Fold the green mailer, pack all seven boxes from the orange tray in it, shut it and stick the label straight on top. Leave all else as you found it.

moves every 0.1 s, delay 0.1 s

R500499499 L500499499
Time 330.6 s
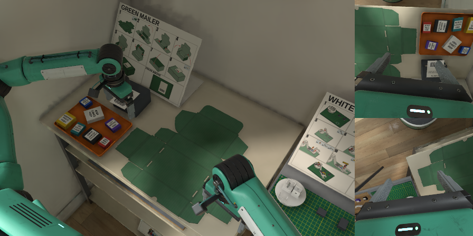C552 R533722342500600500429500570110e575678261 L452723438501600500429500570110e360682429

B501495503
B502483510
B504468520
B506455528
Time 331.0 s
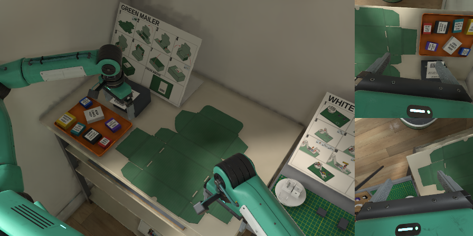C552 R536722342500600499427501568110e581678261 L452724435501600499427501568110e361682423

B508447533
B508445534
B507450531
B505460525
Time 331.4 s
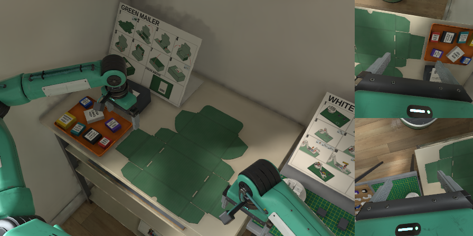C552 R549722339500600500421500561110e601678263 L457723423500600500421500561110e366682403

B503474516
hold
hold
hold
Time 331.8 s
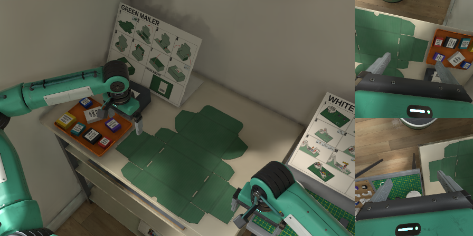C552 R553722338500600500419500559110e606678264 L458723420501600500419500559110e368682397

hold
hold
hold
hold
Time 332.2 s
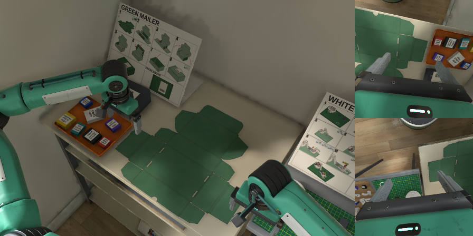C552 R552722339500600500419500559110e606678264 L457723420501600500419501559110e368682397

hold
hold
R499499500
R497500502501501502500
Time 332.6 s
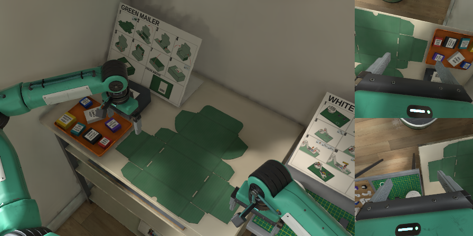C552 R552722339500600500419500559110e606678265 L457723420501600500419501559110e368682397

R494500505502502504500
R491500508502502506500e499499503
R487499511503503507500e498497505
R484499514504505509500e498498505
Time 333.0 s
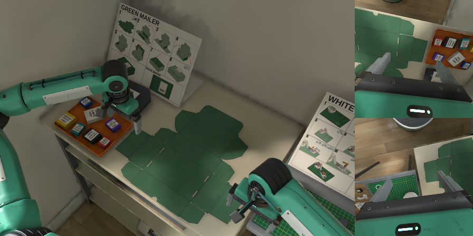C552 R548722343492600503421492561110e606678266 L457723420501600500419501559110e368682397

R482498517504506511500e498500507
R480497521504506513500e498501508
R478495524505507514500e497499509
R476493527506509516500e496499510
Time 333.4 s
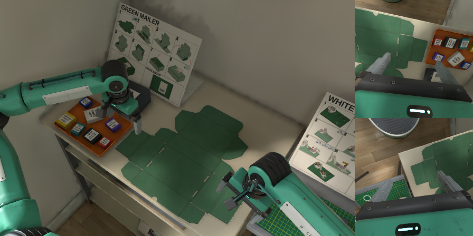C552 R540721352475596510430475567110e605677269 L457724420501600500419501559110e368682397

R474490531506511518500e496499511
R474487534507512519500e495498512
R475484538507514520500e495498512
R477480541507515522500e495500513
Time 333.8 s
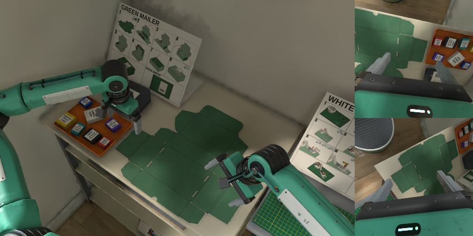C552 R529716367453585525453453575110e602676274 L457723420501600500419501559110e368682397

R479477545507517524500e495501514
R484474549507519525500e494500514
R488470552507520525500e493500515
R495467554508521526500e493500515
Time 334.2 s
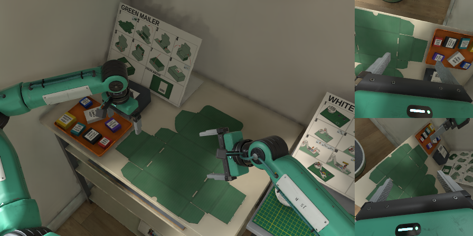C552 R522706388437562546493436577110e599675280 L457724420501600500419501559110e368682397

R501465555508523528500e492499516
R506465554506525531500e492501516
R504469547500525536500e492505518
R495481533491521541500e493507517
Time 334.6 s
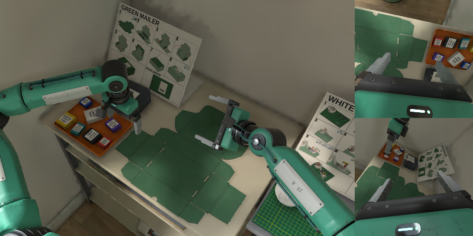C552 R522692410437530571547442566110e596675286 L457724421501600500419501559110e368682397

R485495515483515543500e495509515
R477506503478510542500e497511512
R475513497474508541500
R476518496472507540500
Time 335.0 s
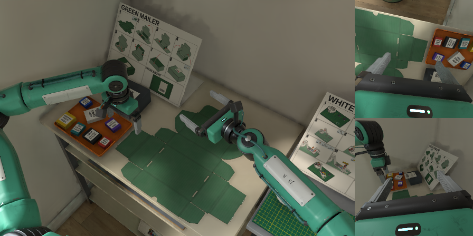C552 R514694414437515576578504563110e594677292 L457723420501600500419501559110e368682397

R478521495470508539500
R481524496469509538500
R487522499467512539500
R498516506465518542500e496508509
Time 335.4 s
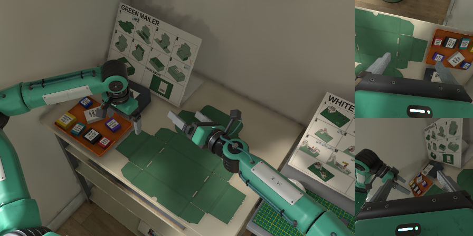C552 R506704414440515579562571534110e592682296 L457724421501600500419501559110e368682397

R514505515463526544500e495503508
R526498519464530545500e495499506
R533494517467532544500e495496505
R536495513470534543500e495496505
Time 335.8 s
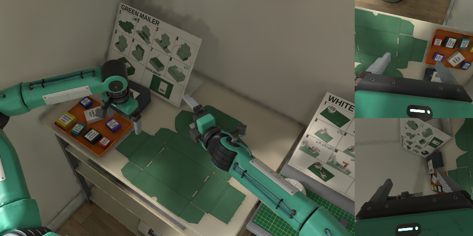C552 R515705421463527589504596472110e591683298 L457724421501600500419501559110e368682397

R535500508471534541500e495494504
R535509502471535539500e495495504
R536518495471536538500e496498504
R535527487470538536500e497501504
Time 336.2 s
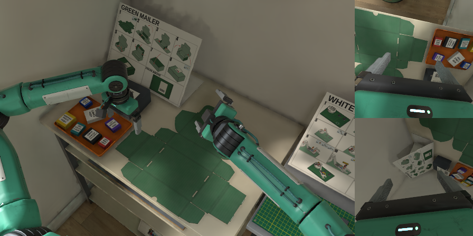C552 R530708423487551585433559454110e589681299 L457724421501600500419501559110e368682397

R534533480469538532500e498503504
R529535474469537528500e497504506
R523533471470535523500
R517528470472531518500
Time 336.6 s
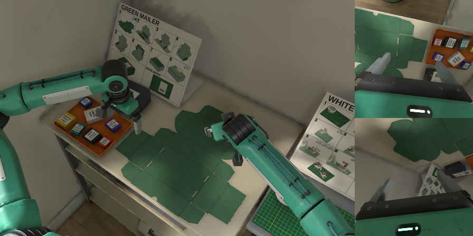C552 R543723413499582558401507487110e589682300 L457723420501600500419501559110e368682397

R513523472475528513500
R510519474477526508500e491504512
R507515476479523504500e490506514
R505511478482520501500e490504513
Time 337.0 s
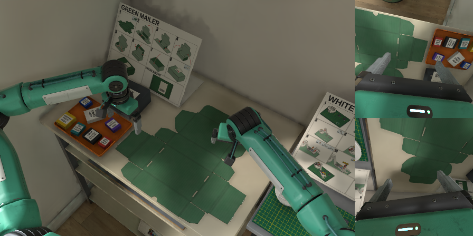C552 R547732402503596526404496526110e586683304 L457723421501600500419501559110e368682397

R505508481484517499500e489503513
R504506483486515498500e490503511
R503504485488514498500e491503510
R502502486490512498500e492503509
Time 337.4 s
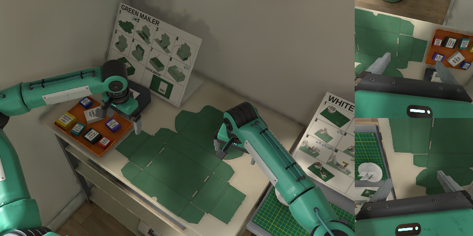C552 R549735396508600505413505548110e582684308 L457723421501600500419501559110e368682397

R502501488492509498500e493503508
R501501491493507498500
R501500493495505498500
R501499495497503499500
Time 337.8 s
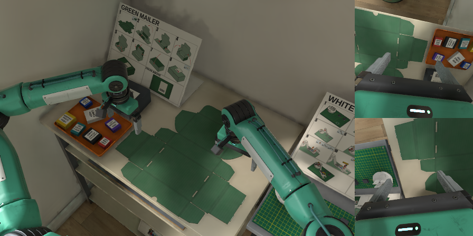C552 R549735392511599493419513557110e580684310 L457723421501600500419501559110e368682397

hold
R500499498
hold
hold
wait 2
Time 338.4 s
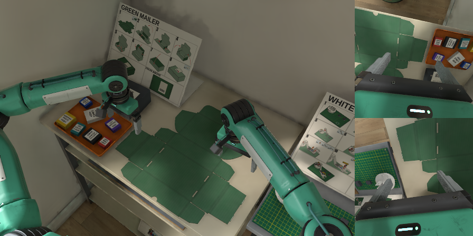C552 R549735391511599492419514558110e580684310 L457723421501600500419501559110e368682397

R501499498
R501498497
hold
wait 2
R502510501500500500460 L509515514501500502460
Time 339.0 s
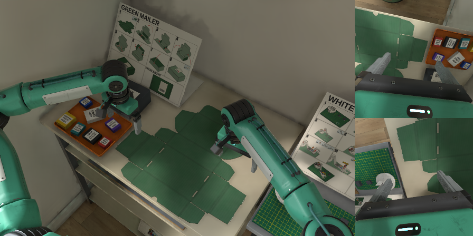C552 R549735391511599492419514558110e580684310 L457723420501600500419501559110e368682397

R504521503500500500460 L518532529502500503460
R506527505500501500460 L523540537503500504460
R505526506500501500460 L522539537504500504460e535504514
R504524505501500500460 L521538536504500504460e536504513
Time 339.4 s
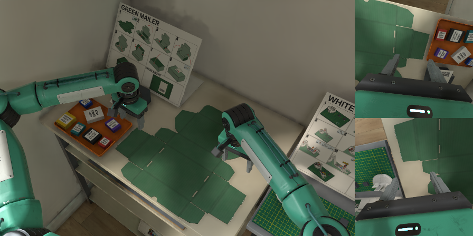C552 R551744393511599492420514558059e580690312 L464737433496600502419495558050e380684403

R504524504501500500460 L521538535504500504460
R505524504500500500471 L522538536504500504500
R504524504 L520536534504501503500
R502514503 L513522521
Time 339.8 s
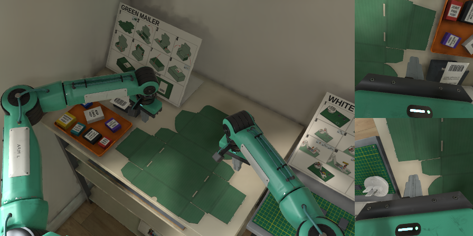C552 R553755396511599491420514558000e579696313 L473753449490599506419488558000e395689408

L504507507501500501500
hold
L500498498501500500500
R501502499 L502501498501500499500
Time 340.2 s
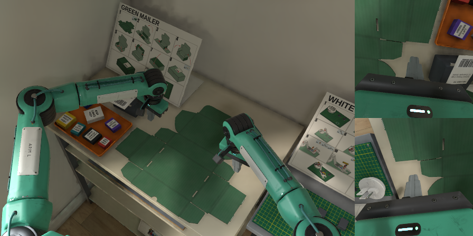C552 R553757396511599492420514558000e579696314 L475757453489599508420486558000e398690409

R502514499 L509511494498500497500
R503527498 L516522489496500494500e509511503
R505534498 L520528487495500492500
R505533498e499515502 L519528487496500492500
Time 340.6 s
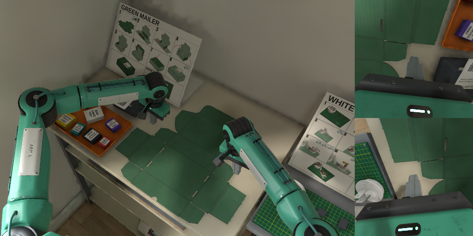C552 R554765396511599491420514558000e580702314 L480764450495600504419493558000e399694410

R501525499e497511503 L512524491497500495500
R498515500e496510504 L505519496
R498507500 L501510498
hold
